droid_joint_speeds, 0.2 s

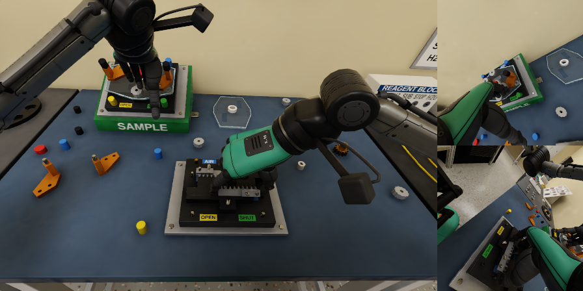R joints 49 68 -31 139 87 -72 -22, 381 -140 58, 15 -7 -99, 21 98 -4, 51, tips 15 4 124, 15 95 126, 6 45 63, -10 43 56, -22 42 51. L joints 85 12 -55 89 36 -101 54, 596 -11 133, 0 0 -100, -100 0 0, 96, tips 15 12 123, 21 -106 124, 4 -106 126, -13 -107 122, -28 -104 102. Torso joints 181. Base. Head -16 32. Camera 175 -24 380, 69 -23 -69, -26 -96 6

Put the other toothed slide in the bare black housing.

[0.00, -0.01, 0.00, 0.00, 0.00, 0.00, 0.00, 0.42, -0.001, -0.012, 0.000, -0.001, 0.013, 0.000, 0.000, 0.000, 0.000, 0.000, 0.000, 0.000, 0.000, 0.000, 0.000, 0.00, 0.00, 0.00, 0.00, 0.00, 0.00, 0.00, 0.00, 0.000, 0.000, 0.000, 0.000, 0.000, 0.000, 0.000, 0.000, 0.000, 0.000, 0.000, 0.000, 0.000, 0.000, 0.000, 0.000, 0.000, 0.000, 0.00, 0.00, 0.00]
